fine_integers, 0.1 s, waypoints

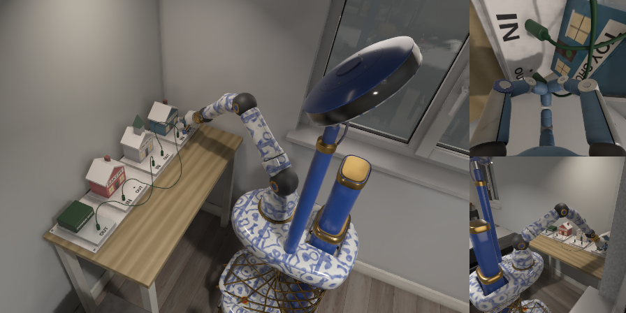R 718 -293 84, 69 -29 -67, 60 -28 75, 1, tips 0 -9 130, 8 1 133, -8 2 133. Base. Camera -133 962 1277, 29 -67 -68, -88 -47 9
71773,-29326,8383,19980,12907,5984,104,0,-871,12988,817,145,13320,-838,161,13311,0,0,0

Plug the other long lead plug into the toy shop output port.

71716,-29295,8430,20026,12923,6001,0,0,-304,12632,-781,-446,12080,742,-428,12062,56,37,1
